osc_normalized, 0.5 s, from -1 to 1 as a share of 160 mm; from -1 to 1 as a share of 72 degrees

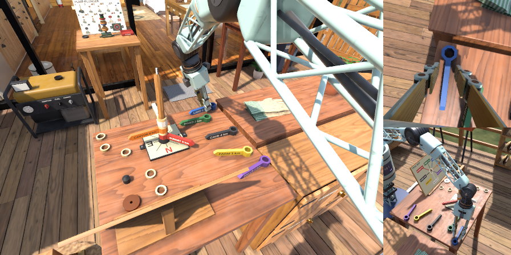R 1058 -269 42, 2 -34 -94, -100 -7 0, 41. Base. Camera 350 144 617, 66 -32 -68, -41 -91 3

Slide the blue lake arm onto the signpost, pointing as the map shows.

[0.001, -0.020, -0.056, 0.003, 0.002, 0.003, 0.98, 0.000, 0.000, 0.000]
